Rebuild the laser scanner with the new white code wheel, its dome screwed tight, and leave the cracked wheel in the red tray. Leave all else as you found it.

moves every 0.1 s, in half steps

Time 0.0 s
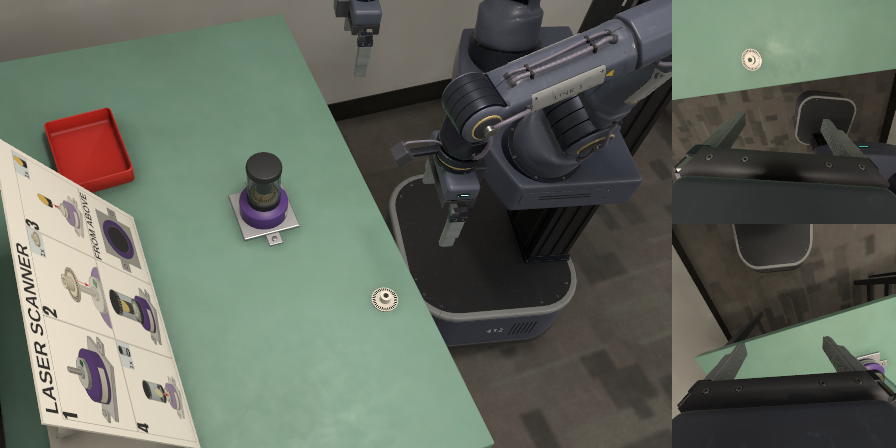C555 R532718497500600500514500401110e583645556 L565723413500600500486500599110e635641439

R502498502 L502498502
R502490502
R502476502
R502464502
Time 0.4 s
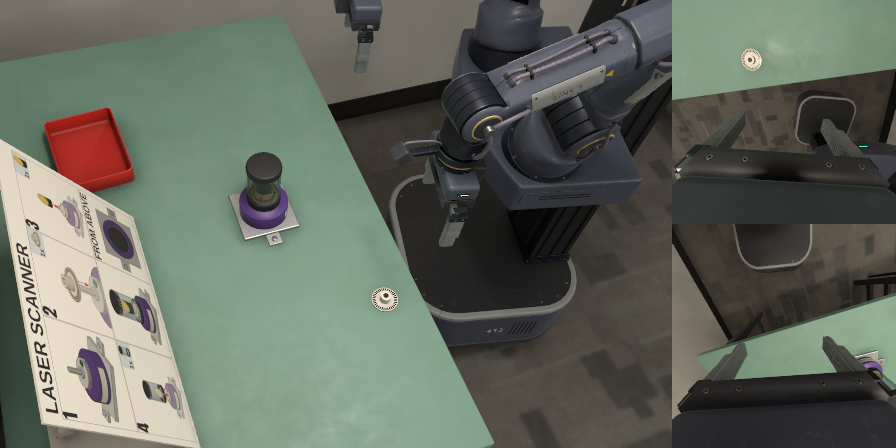C555 R532715497500600500514500401110e583645556 L565723413500600500486500599110e635641439

R502462502
R502472502
R502486502
hold
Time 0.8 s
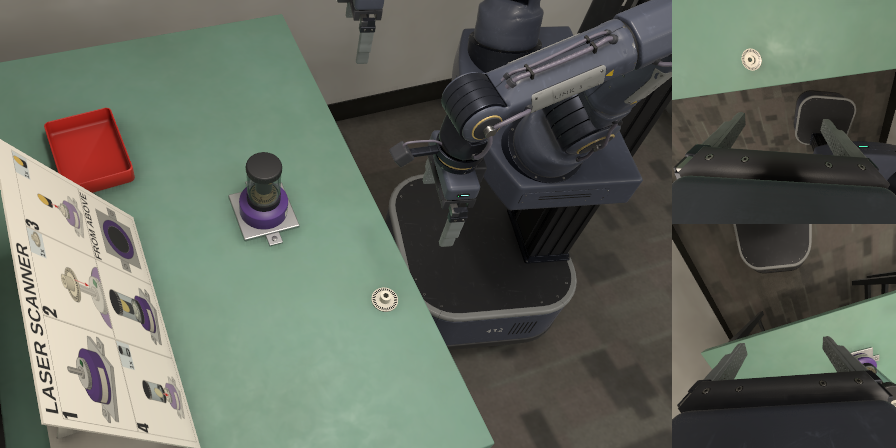C555 R532711497500600500514500401110e584644556 L565723413500600500486500599110e635641439

hold
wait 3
R504498504
hold
hold
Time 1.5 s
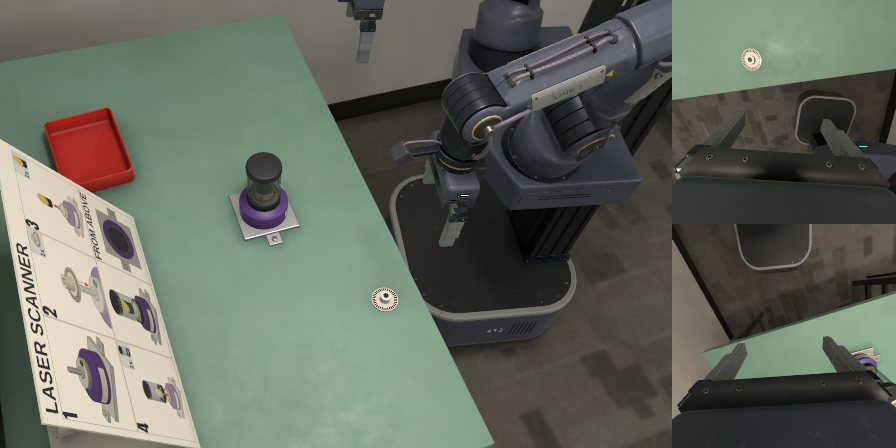C555 R533711498500600500514500401110e584644556 L565723413500600500486500599110e635641439

hold
B501500501
B507502504
B518506509
B532511516
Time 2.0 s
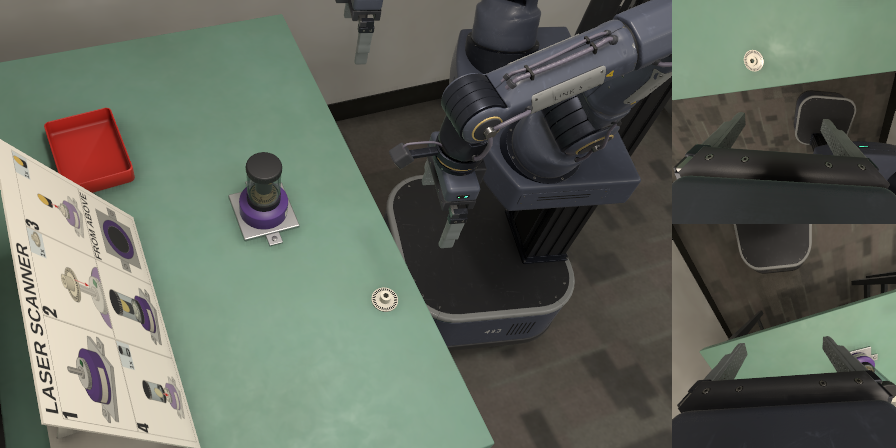C555 R531710495500600500515500401110e581644554 L564722411500600500485500599110e633641438

B543516522
B551519527
B557521530
B562522532
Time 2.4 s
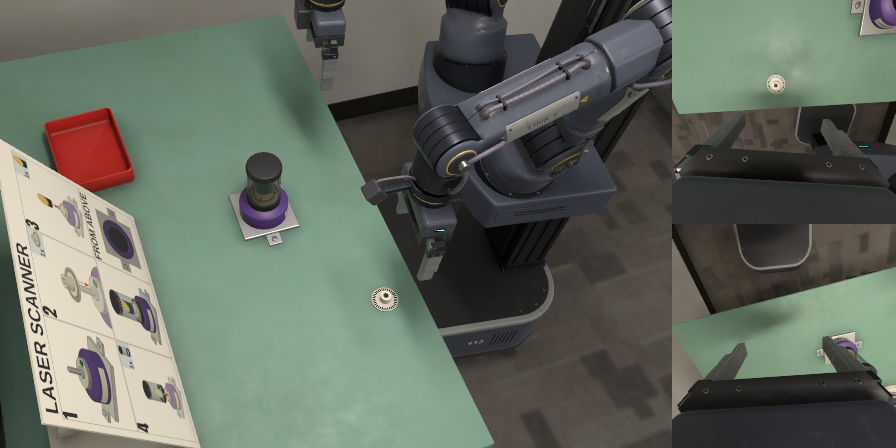C555 R513711477500600500522500403110e560644539 L553723395500600500478500597110e620641427

B563523532
B562523532
B557521530
B549518526
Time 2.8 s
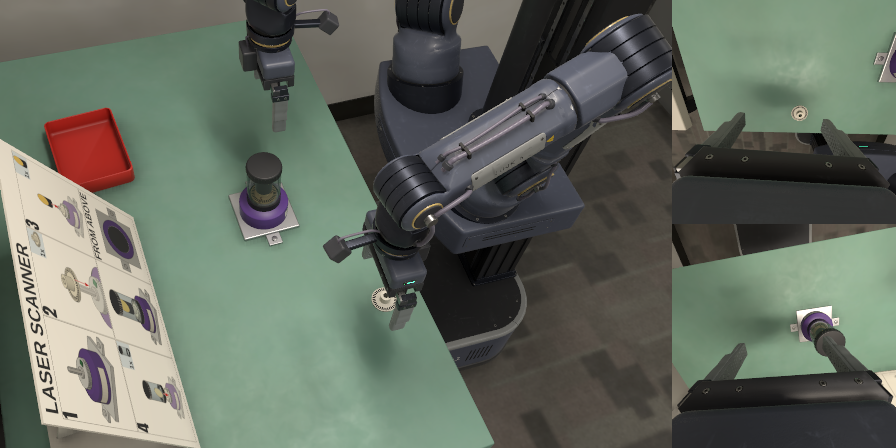C555 R495711452500600500531500405110e536644519 L541723375501600501469500595110e606641413

B541515521
B528510514
B514505508
hold
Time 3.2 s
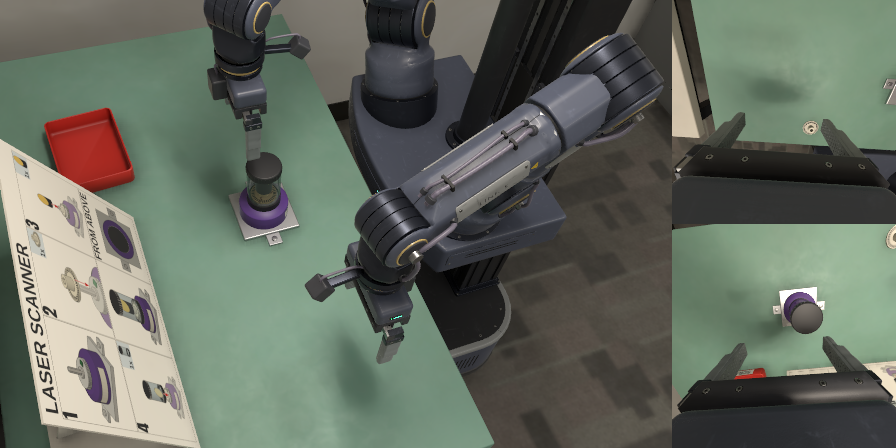C555 R486711439500600500535500406110e524644509 L536723364500600501465500594110e599641405

hold
hold
hold
hold
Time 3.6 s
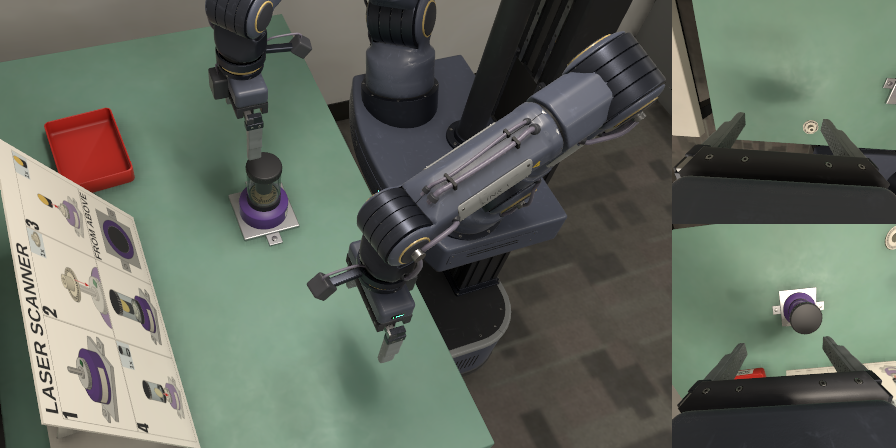C555 R487711440500600500535500406110e524644508 L536723364500600500465500594110e599641405

hold
R504500502500502500470
R511504495500508500500
R518508486500516500500
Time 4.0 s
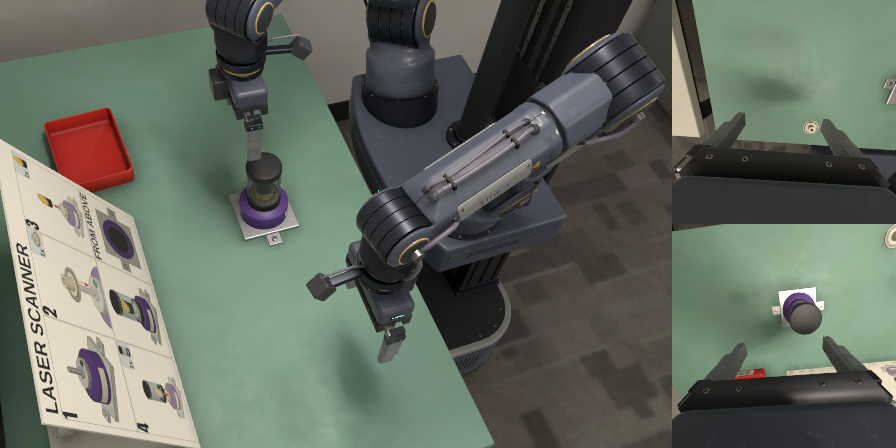C555 R487711439500600500533500406110e524644508 L536723364500600500465500594110e599641405

R529514477500526500500
R535518474500534500500
R531526475500536500500
R524532481500538502500
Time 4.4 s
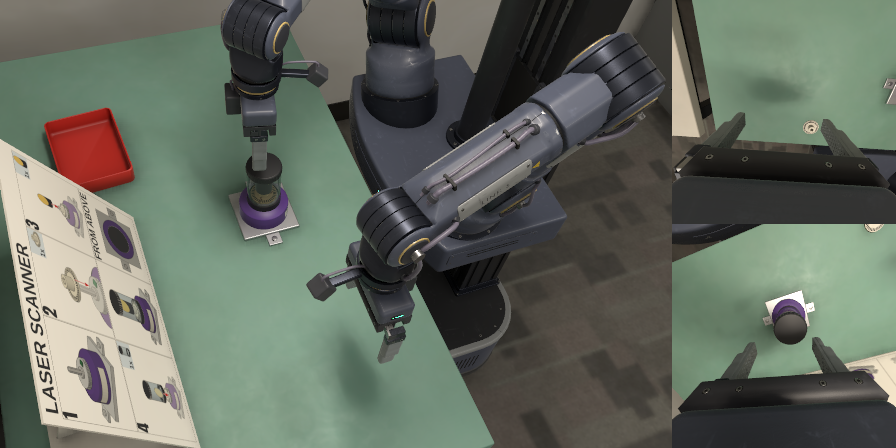C555 R493715434500600501512501401080e527645503 L536723364500600500465500594110e599641405

R515538490498538502500
R510542497498536500500
R504546500500536500500
R502546502500536500500
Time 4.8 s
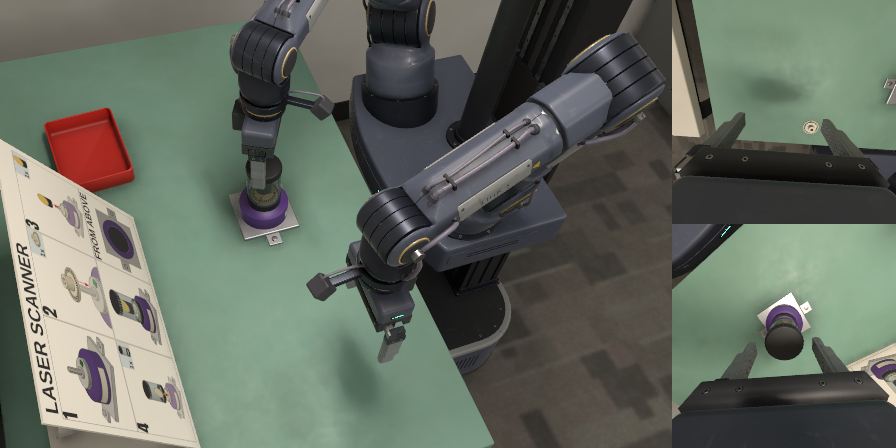C555 R495724432500600500486500401080e528645500 L536723364500600500465500594110e599641405

R502542502500532500500
R502532502498528500500
R500518502498544500500
R502504502500562500500
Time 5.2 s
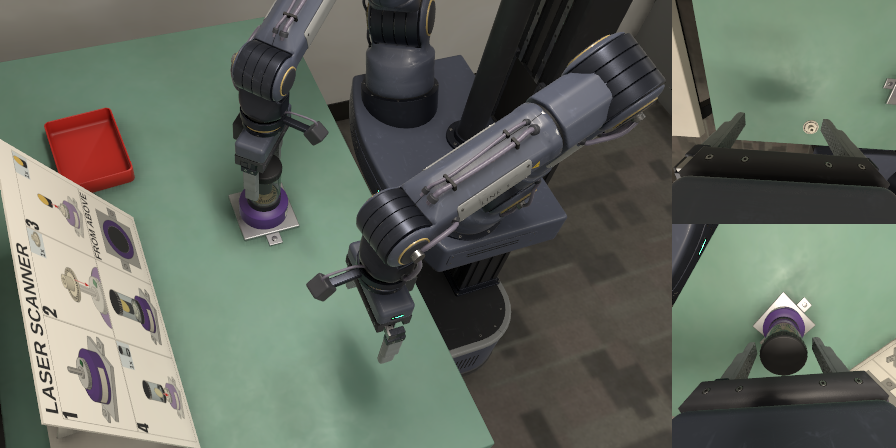C555 R495731432500600500461500408080e529646498 L536723364500600500465500594110e599641405

R502498502500570500500
R502498502500566500500
R500498504500562500500
R500498502500556500500
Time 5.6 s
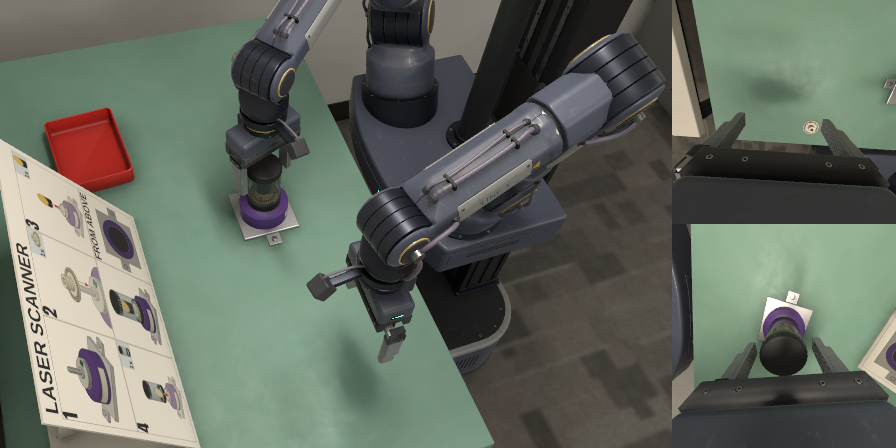C555 R495731432500600500423501436080e532646496 L536723364500600500465500594110e599641405

R502498502500540502500
R502500502500524502500
R502498502500510500500
hold
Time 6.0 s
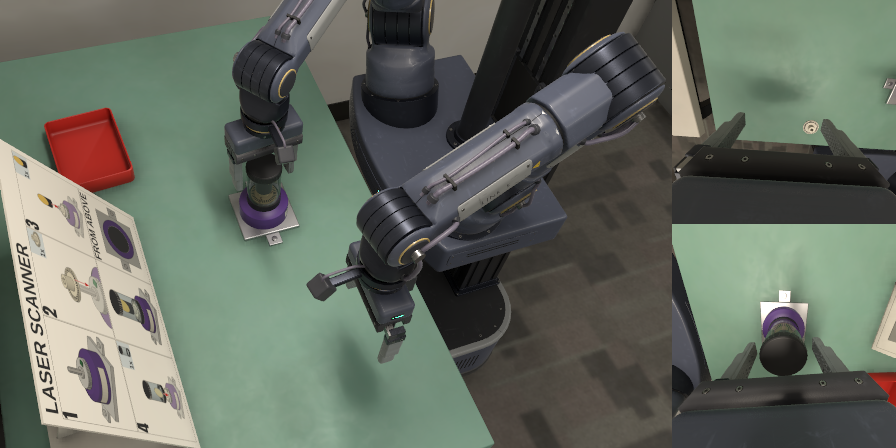C555 R495731432500600500411500453080e534646495 L536723364500600500465500594110e599641405

hold
hold
R502500504500500500460
R502500504500500500460
R502498502500500500460
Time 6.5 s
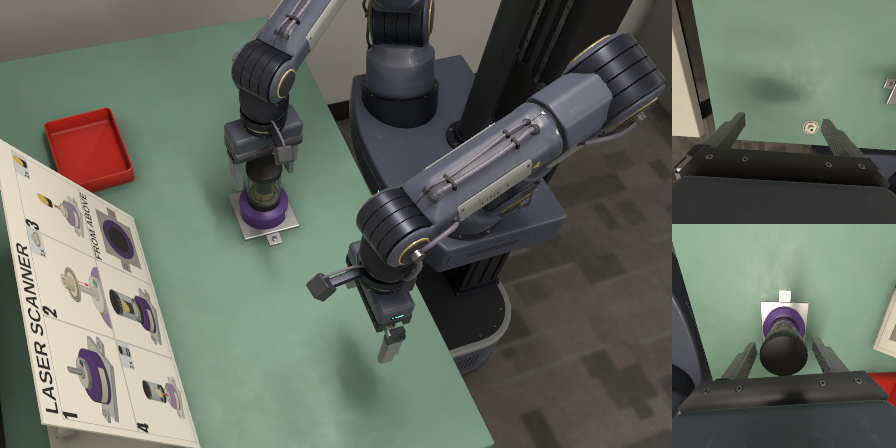C555 R495731432500600501411501454076e534646495 L536723364500600500465500594110e599641405

R502498502500500500460
R502498502500500500460
R502498502498500502490
R502498502498500502490
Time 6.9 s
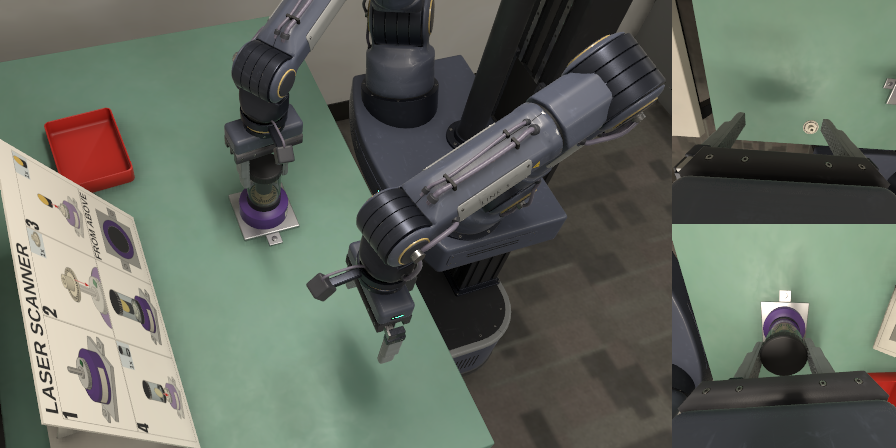C555 R495731432500600500411500454057e534645495 L536723364500600500465500594110e599641405

R502498502500500500490
hold
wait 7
R502498502500484500500
R502498502500466500500
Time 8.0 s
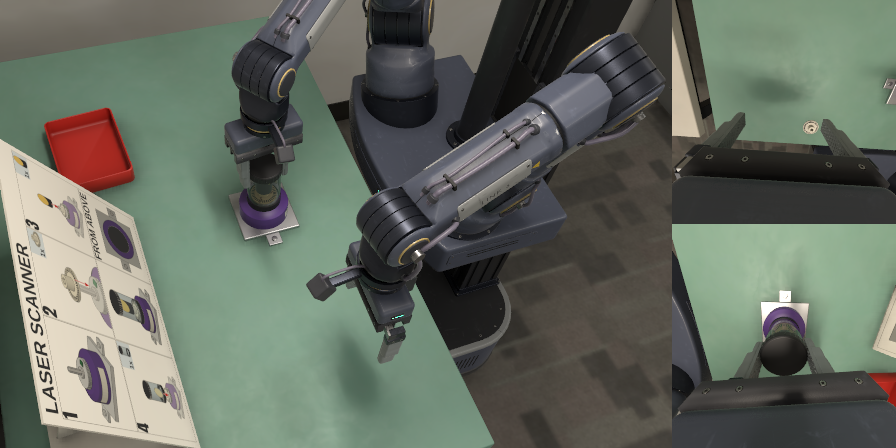C555 R495731432500600500413500451057e534645495 L536723364500600500465500594110e599641405

R502498502500444500500
R502498502500426500500
R502498502500410500500
R502498502500398500500
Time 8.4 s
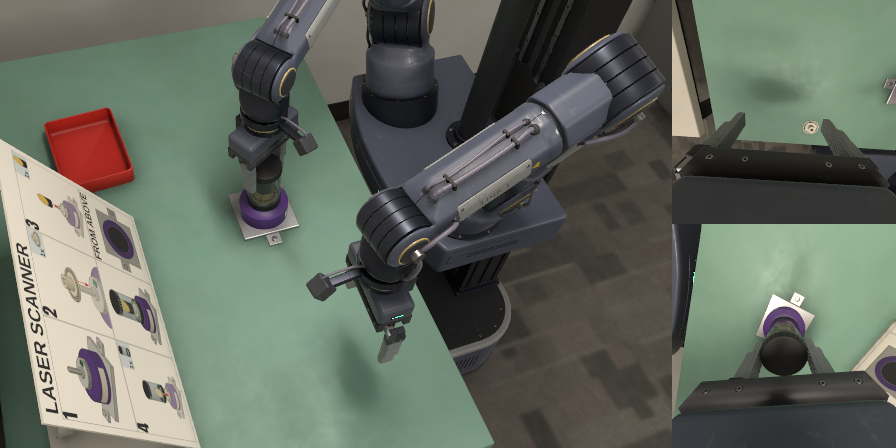C555 R495731432500600500445500416057e530646497 L536723364500600500465500594110e599641405

R502498502500392500500
R502498502500390500500
R502498502500392500500
R504498502500390500500
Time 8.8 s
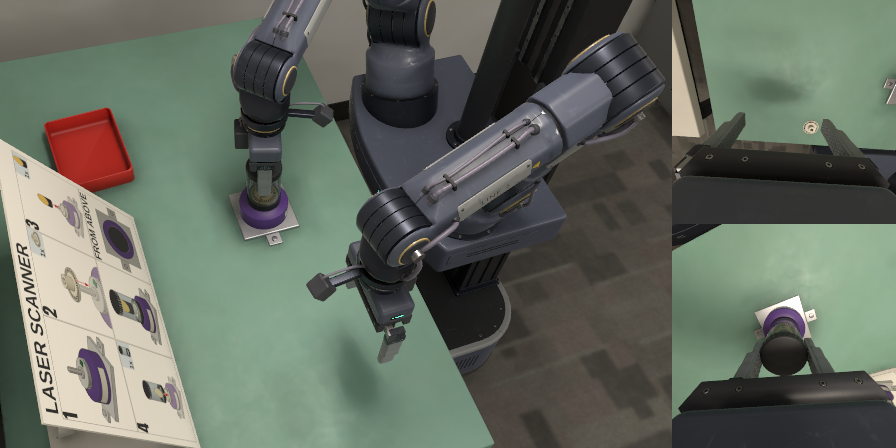C555 R495731432500600500510500400057e525647500 L536723364500600500465500594110e599641405

R504498502500390498500
R504498502500390498500
R502498502500392498500
R502498502500390500500
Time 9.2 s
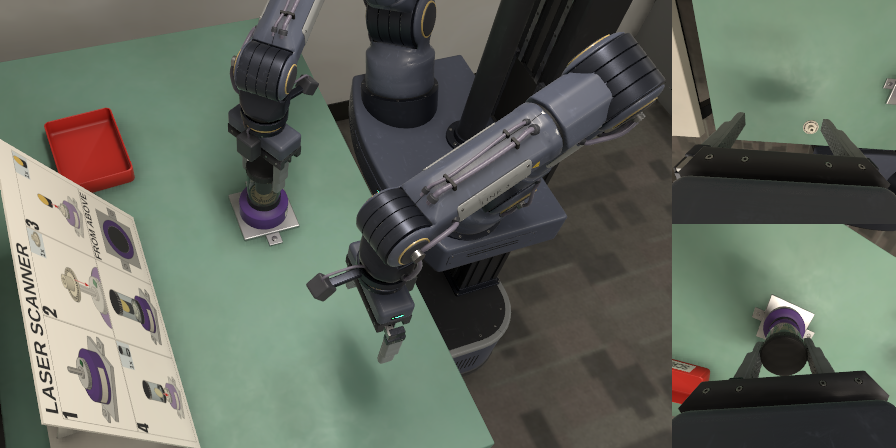C555 R495731432500600500582500443057e520648503 L536723364500600500465500594110e599641405

R502498502500390500500
R502498504500392500500
R502498504500392498500
R502498504500392498500
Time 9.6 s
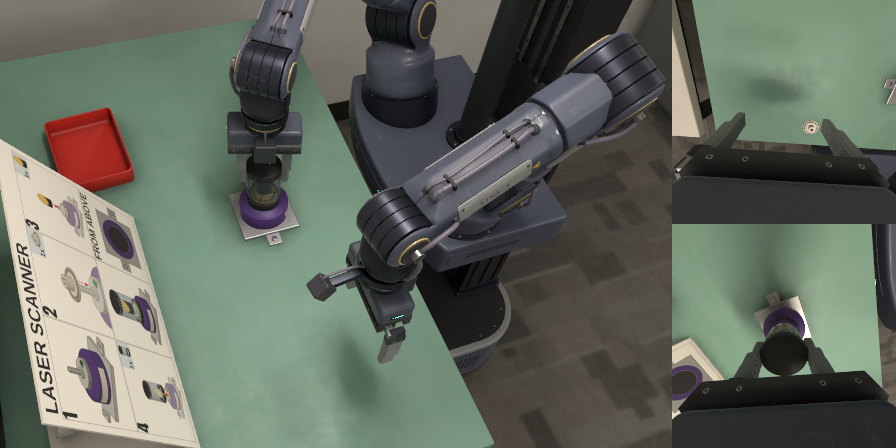C555 R496731432500600500598500517057e514650505 L536723364500600500465500594110e599641405

R502498504500390498500
R502498504500390498500
R502498504500392498500
R502498504500392498500
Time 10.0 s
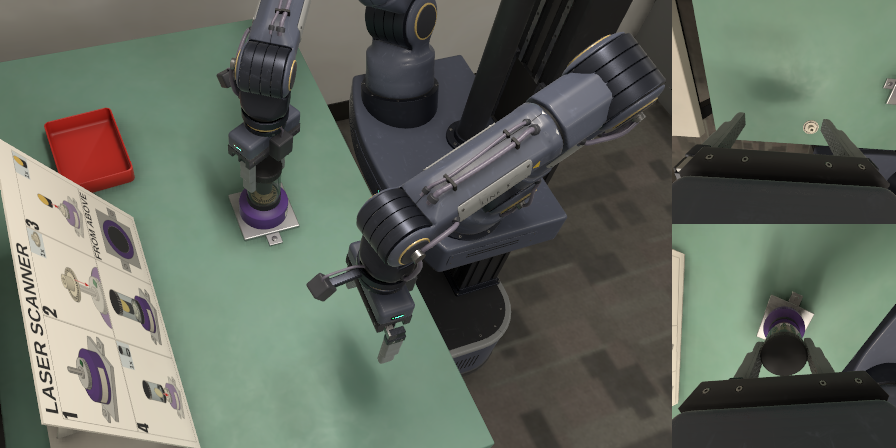C555 R496730432500600500558501581057e509653507 L536723364500600500465500594110e599641405

R502498504500392498500
R502498502500392500500
R500498502502392500500
R500498502502394500500
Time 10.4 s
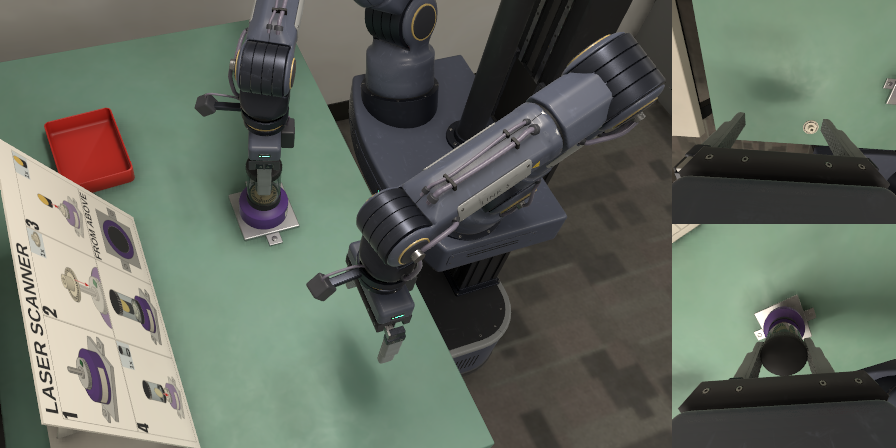C555 R496730432500600500485500599057e504656509 L536723364500600500465500594110e599641405

R500498502502410500500
R500498502502434500500
R500498502502462500500
hold
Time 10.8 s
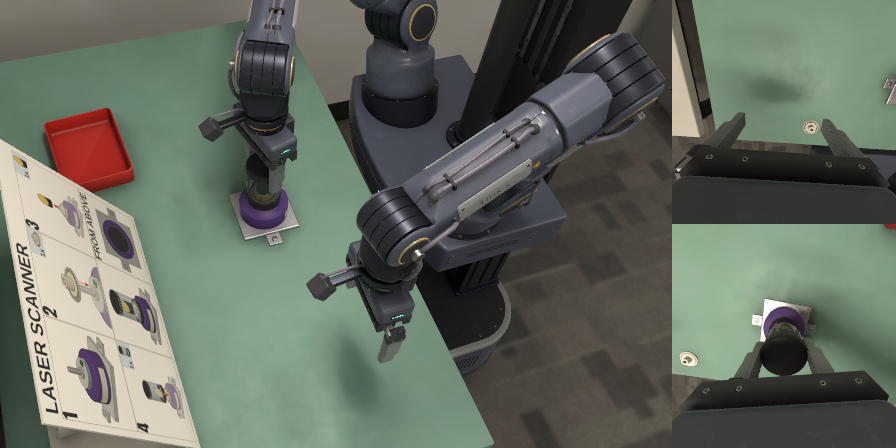C555 R496730432500600500439501580057e501659509 L536723364500600500465500594110e599641405

hold
hold
R500498502500500500511
hold
hold
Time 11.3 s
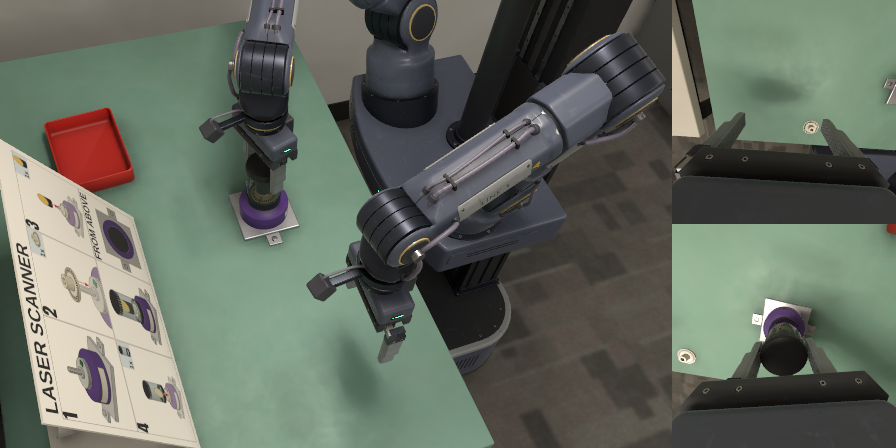C555 R495730432500600500438500579067e501659509 L536723364500600500465500594110e599641405

hold
hold
hold
R502500502500512500500
R502500502500534500500
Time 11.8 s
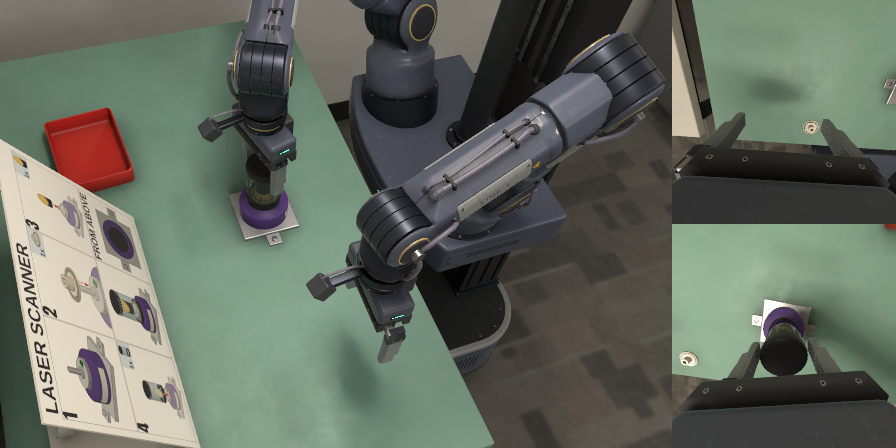C555 R495730432501600500443500582068e501659509 L536723364500600500465500594110e599641405

R502498502500562500500
R502498502500590500500
R502498502500606500500
R502498502500616500500
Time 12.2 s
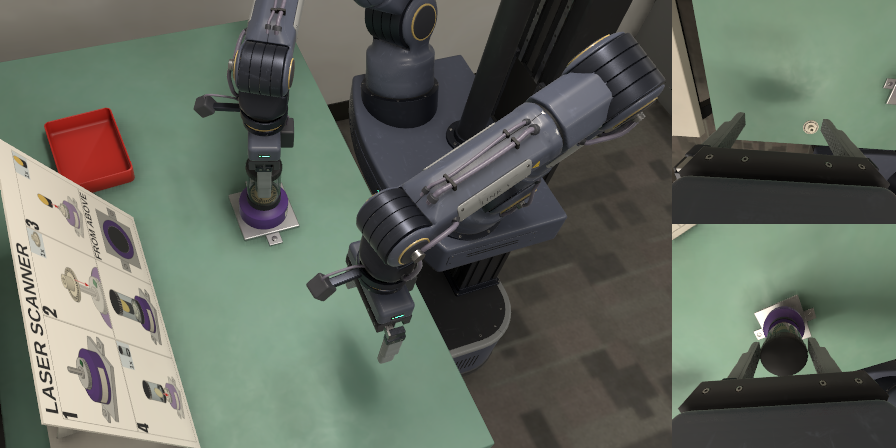C555 R496730432501600500504500600068e505656508 L536723364500600500465500594110e599641405

R502498502500616502500
R502498502500614500500
R502498502500616500500
R500498502500616500500
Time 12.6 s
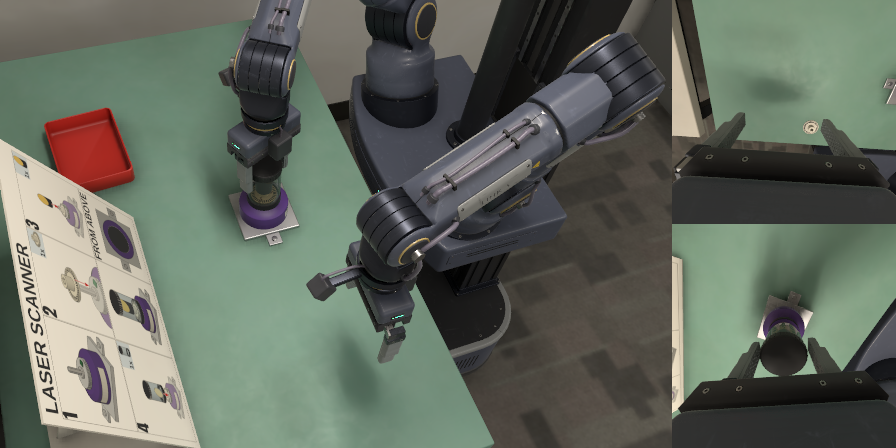C555 R496730432500600500576500565068e511652507 L536723364500600500465500594110e599641405

R502498502500612500500
R500498502500614500500
R502498502500616500500
R502498502500616500500
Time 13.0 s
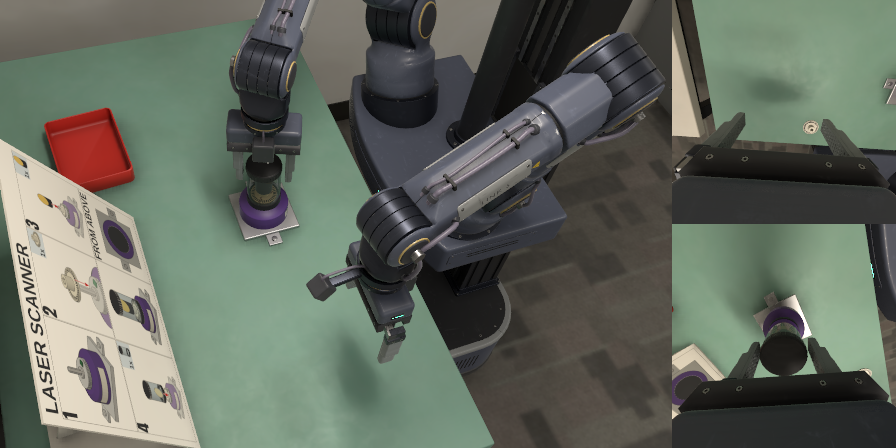C555 R496730432500600500600500490068e516649504 L536723364500600500465500594110e599641405

R502500502500616500500
R500500502500616500500
R500498502500616500500
R502498502500616500500
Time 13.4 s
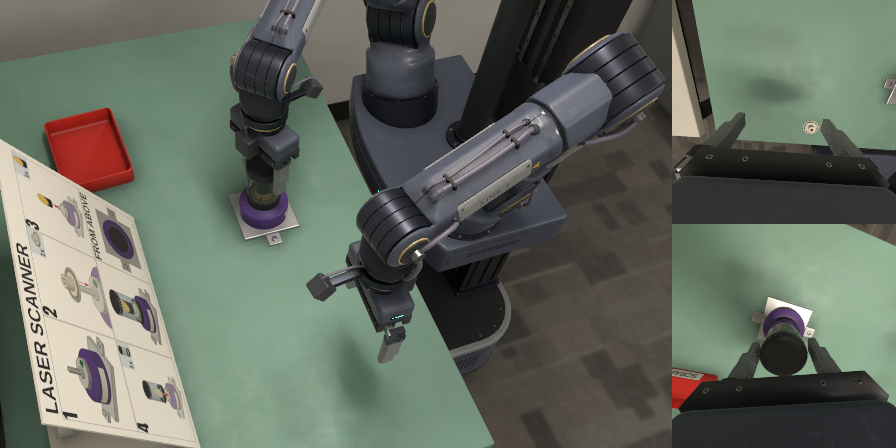C555 R496730432500600500561500421068e522647502 L536723364500600500465500594110e599641405

R502498502500616500500
R502500502500614500500
R502498502500616500500
R502498504500614500500
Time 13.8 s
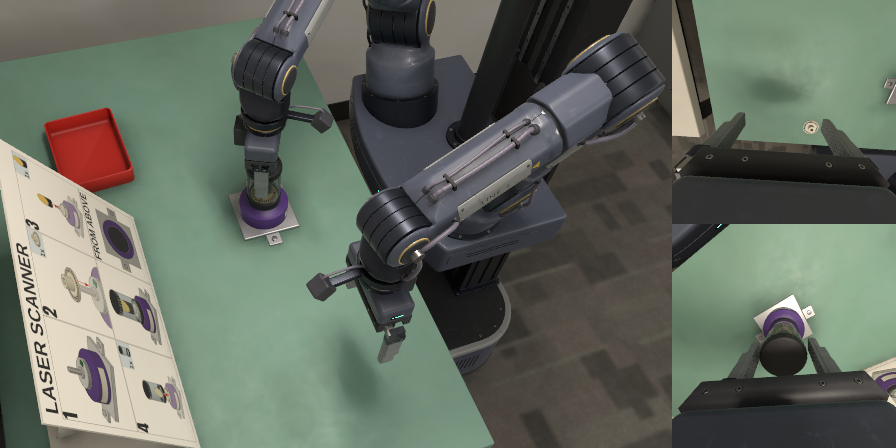C555 R496730432500600500485500401068e527646499 L536723364500600500465500594110e599641405

R502498504500614502500
R502500502500616502500
R502500502500604500500
R500498502500582500500
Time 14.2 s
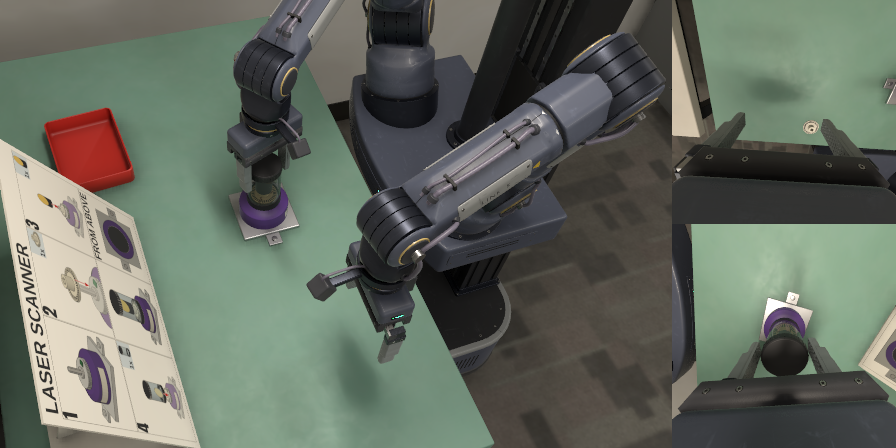C555 R496730432500600500421500439068e533645496 L536723364500600500465500594110e599641405

R500498502500554500500
hold
R502500504500506500500
R500498504
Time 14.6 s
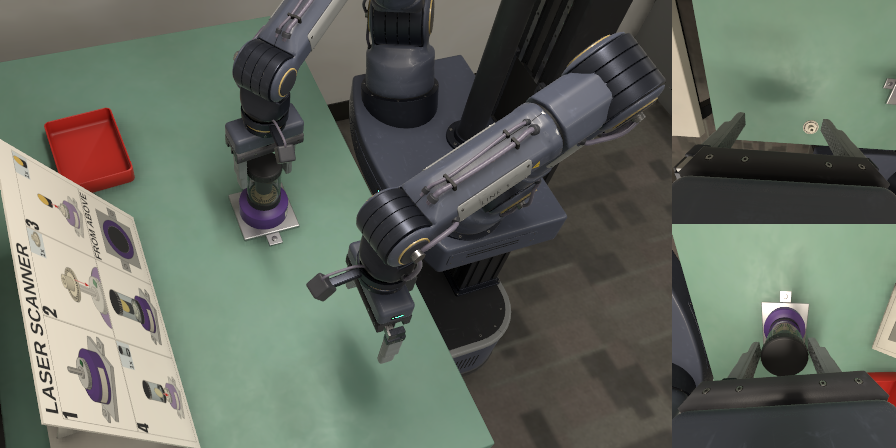C555 R496730432500600501411501454068e535645494 L536723364500600500465500594110e599641405

R500498502
hold
R502500502498500500460
R502498502498500500460
R502498504500500500460
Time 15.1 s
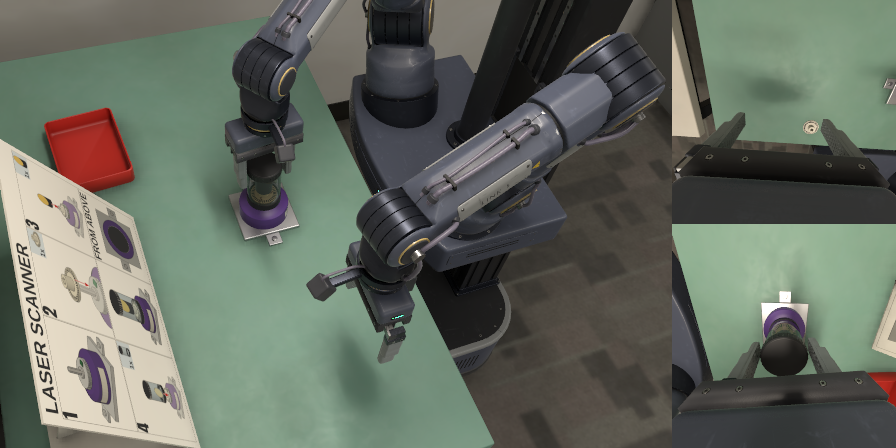C555 R496730432500600500411500454068e535645495 L536723364500600500465500594110e599641405

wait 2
R502498502500500500460
R502498502500500500490
R502498502500500500490
R502498502500500500490
hold
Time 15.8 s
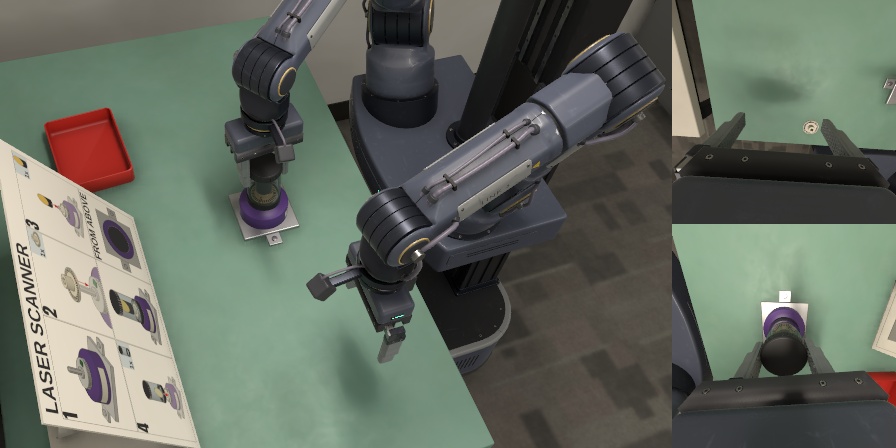C555 R496730432500600500411500454057e535645494 L536723364500600500465500594110e599641405

R502498502500488500500
R502498502500468500500
R502498502500440500500
R502498502500412500500
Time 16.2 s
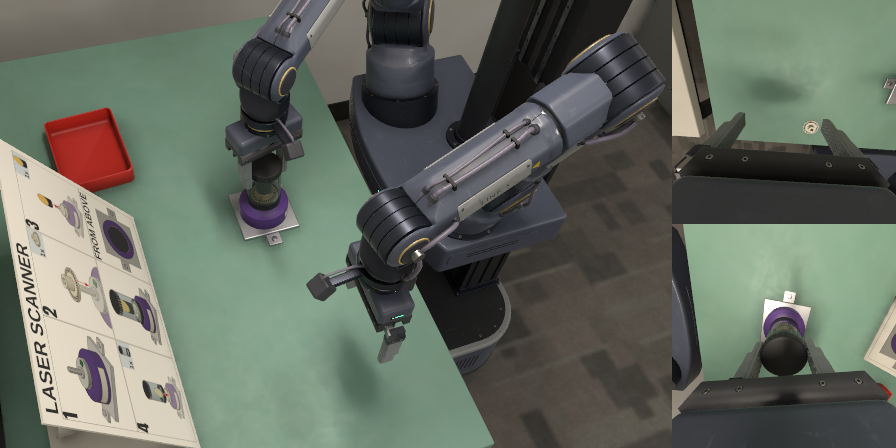C555 R496730432500600500424500435057e533645495 L536723364500600500465500594110e599641405

R502498502500392500500
R502498502500384500500
R502498502500384500500
R502498502500384500500
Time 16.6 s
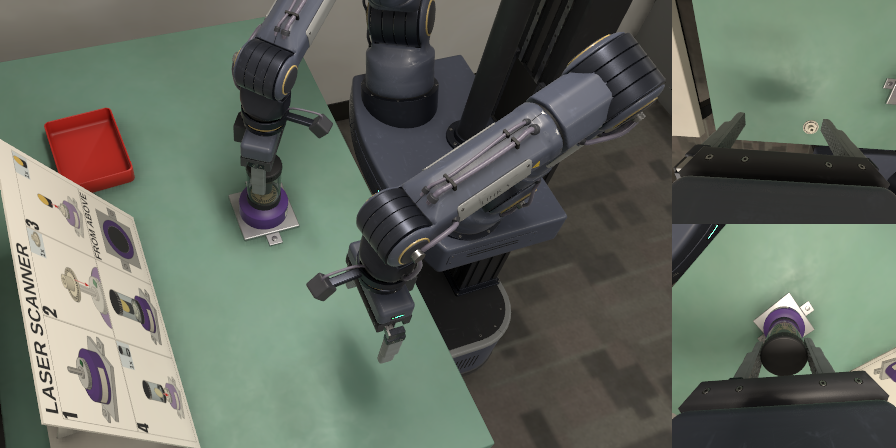C555 R496730432499600500492500400057e528646499 L536723364500600500465500594110e599641405

R502498502500386498500
R502498502500386498500
R502498502500382498500
R502498502500384500500
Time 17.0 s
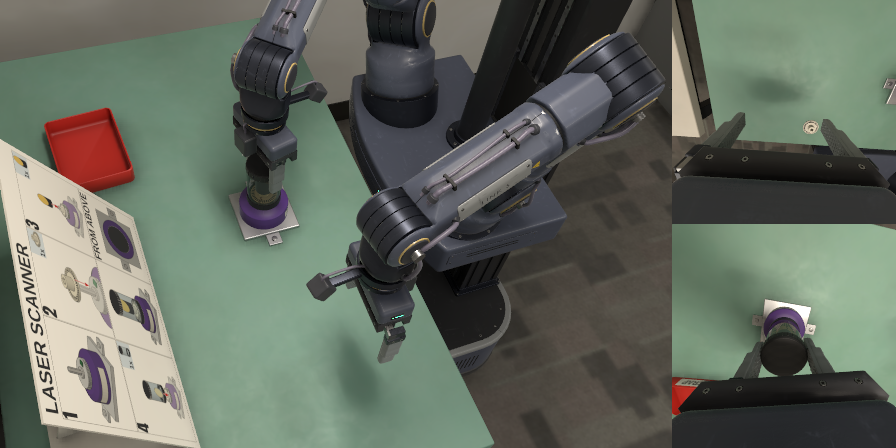C555 R496730432500600500567500426057e522647502 L536723364500600500465500594110e599641405

R502498502500386500500
R502498500500384498500
R502498500500384498500
R502498500500384500500
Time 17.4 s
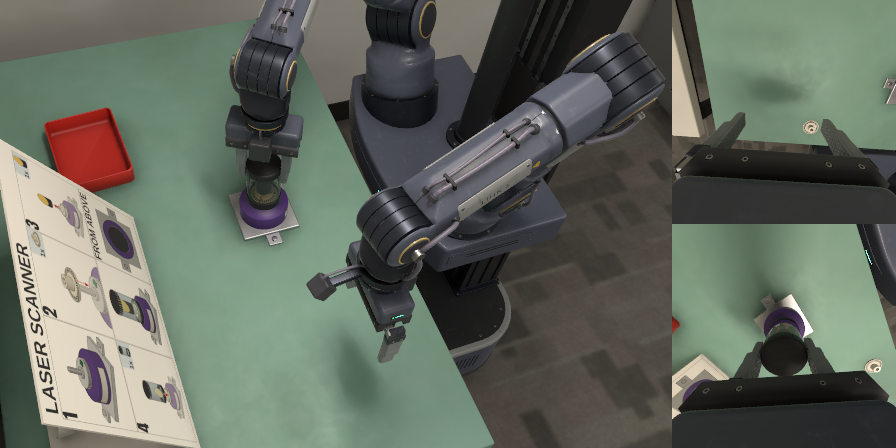C555 R496730432500600500600500497057e516649504 L536723364500600500465500594110e599641405

R502498500500384498500
R502498500500386498500
R504498502500386498500
R504498502500386498500
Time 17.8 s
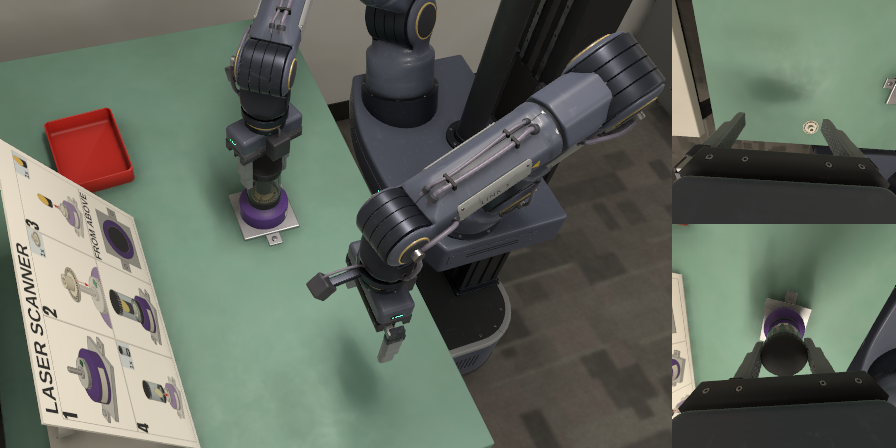C555 R495730432499600500570501571057e511652507 L536723364500600500465500594110e599641405

R504498502500386498500
R504496502500384498500
R504496502500384498500
R504496502502384500500
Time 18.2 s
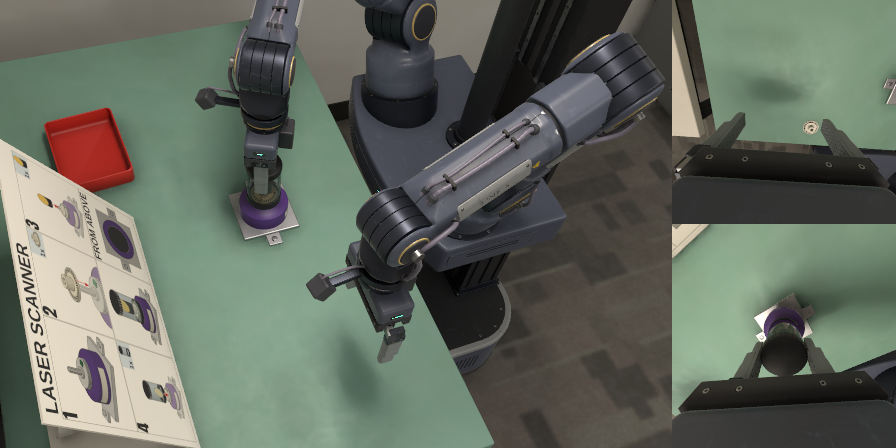C555 R495730432500600499496501600057e505655509 L536723364500600500465500594110e599641405

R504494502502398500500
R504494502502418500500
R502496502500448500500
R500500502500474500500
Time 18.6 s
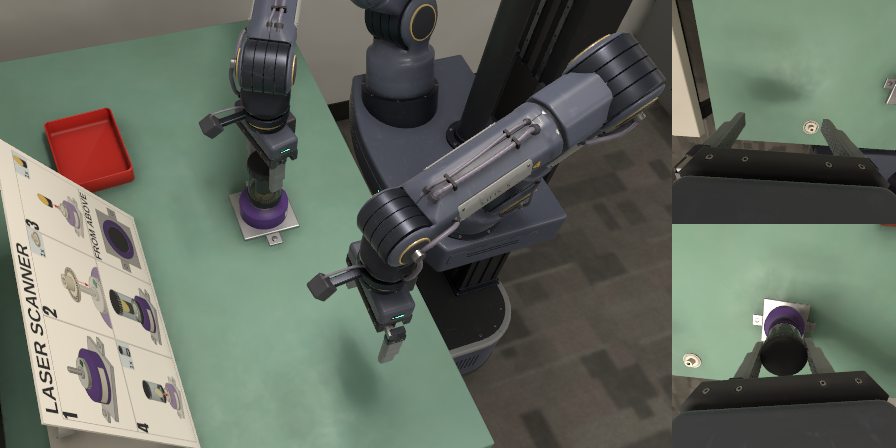C555 R496729432500600500444500583057e502658509 L536723364500600500465500594110e599641405

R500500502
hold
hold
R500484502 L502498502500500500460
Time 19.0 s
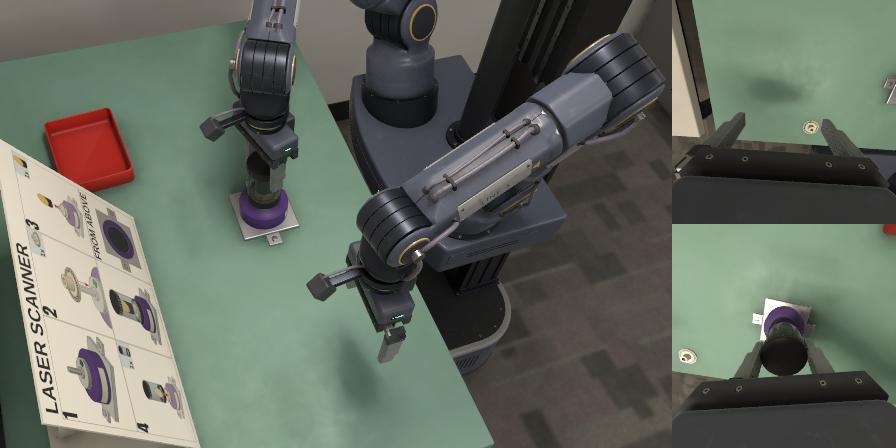C555 R496729432500600500439500579057e502658509 L536723364500600500465500594110e599641405

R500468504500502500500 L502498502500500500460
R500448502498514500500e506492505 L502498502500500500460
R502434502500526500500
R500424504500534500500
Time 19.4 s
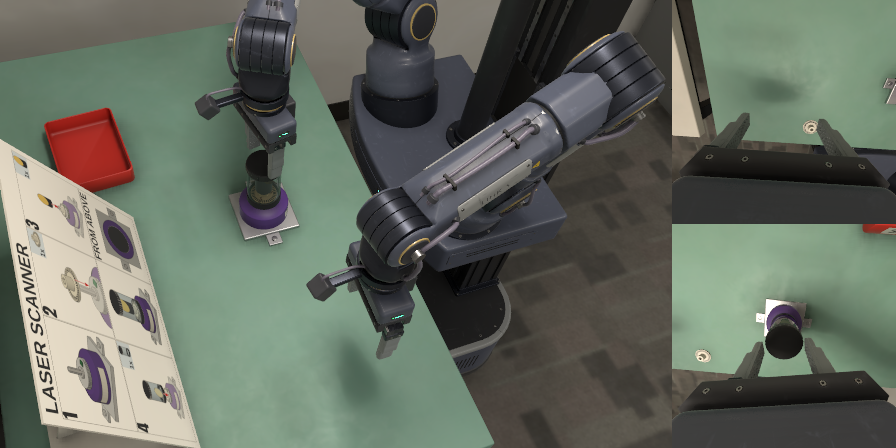C555 R496718432500600500449500586055e503656510 L536723364500600501465500594090e599641405

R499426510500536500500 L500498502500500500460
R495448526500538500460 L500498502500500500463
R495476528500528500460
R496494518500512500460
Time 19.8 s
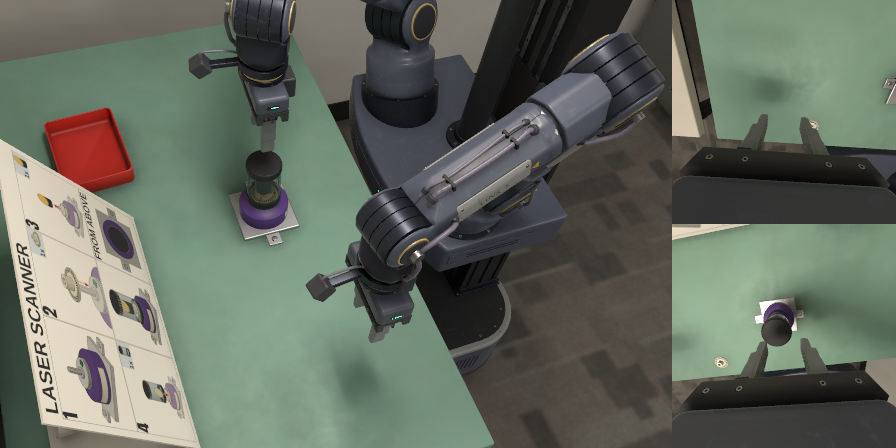C555 R495709436500600500469500595047e507652513 L536723364500600501465500594046e599641405

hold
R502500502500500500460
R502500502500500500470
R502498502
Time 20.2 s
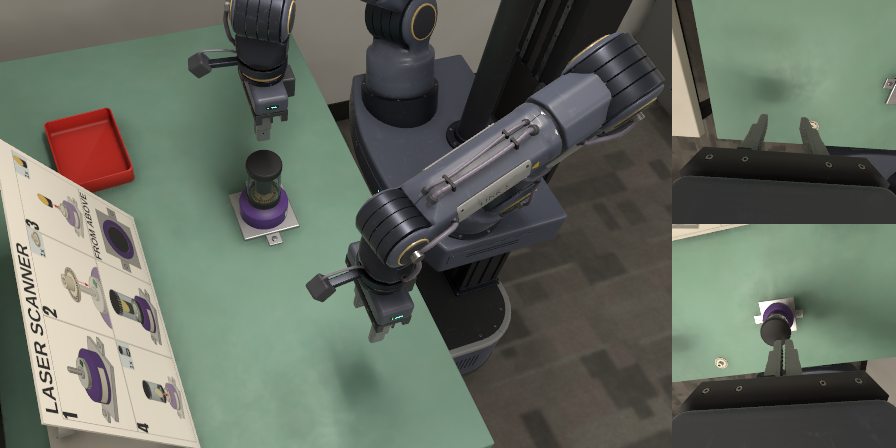C555 R494709436500600500469500595004e507652513 L536723364500600501465500594046e599641405

hold
R502498502500500500540
R500498502500500500540
R500498502500500500540
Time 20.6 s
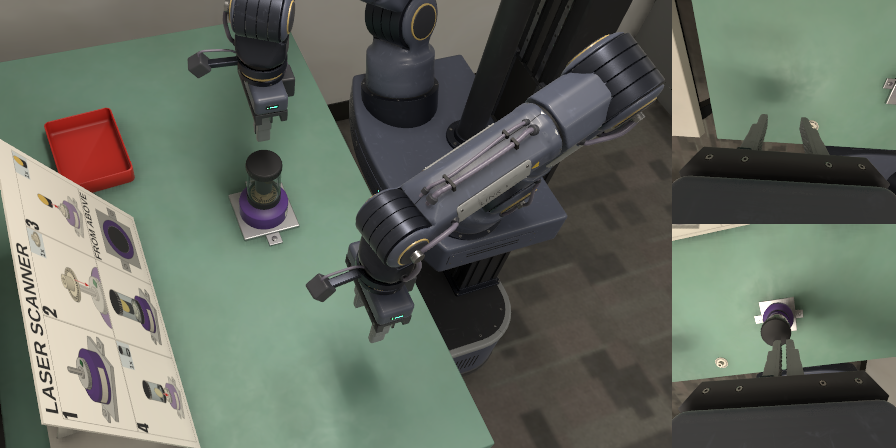C555 R494709436500600500469500595013e507652513 L536723364500600501465500594046e599641405

R502500502500500500540
R502500502500500500540
R502500502500500500540
R502498504500500500531
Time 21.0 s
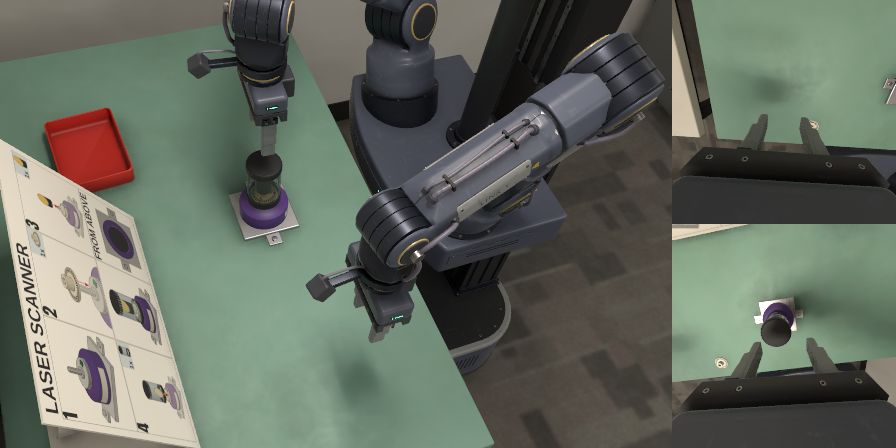C555 R494709436500600500469500595071e507652513 L536723364500600501465500594046e599641405

hold
hold
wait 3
R502506498498490500500
R503514494498480500500
